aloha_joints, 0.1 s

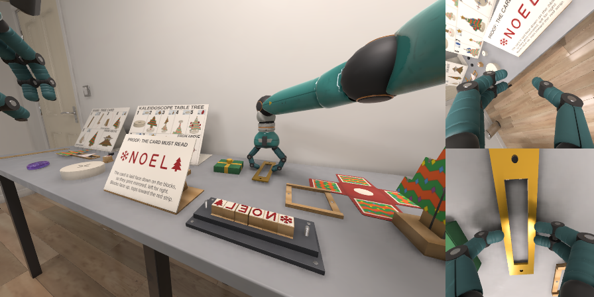R joints 98 40 -65 32 -99 86 -40, 679 -296 8, -3 -4 -100, -61 -79 5, 44, tips 0 -32 130, 12 29 131, -12 29 131. L joints 108 89 -63 134 -101 81 -99, 487 222 231, 55 -3 -84, -83 -13 -54, 40, tips 0 29 146, 12 -28 147, -12 -28 146. Torso joints 404. Base. Camera 190 -20 205, 96 -21 -21, -21 -98 0
[1.893, 1.546, -1.097, 2.344, -1.764, 1.414, -1.720, 0.32, 0.000, 0.029, 0.146, 0.012, -0.028, 0.147, -0.012, -0.028, 0.146, 1.709, 0.707, -1.141, 0.556, -1.734, 1.504, -0.702, 0.35, 0.000, -0.032, 0.130, 0.012, 0.029, 0.131, -0.012, 0.029, 0.131, 0.404, 0.000, 0.000, 0.000]

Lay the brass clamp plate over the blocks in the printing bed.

[1.893, 1.546, -1.097, 2.345, -1.764, 1.414, -1.719, 0.32, 0.000, 0.029, 0.145, 0.012, -0.029, 0.147, -0.012, -0.028, 0.146, 1.725, 0.731, -1.139, 0.596, -1.729, 1.531, -0.682, 0.24, 0.000, -0.021, 0.126, 0.012, 0.020, 0.128, -0.012, 0.020, 0.128, 0.404, 0.000, 0.000, 0.000]
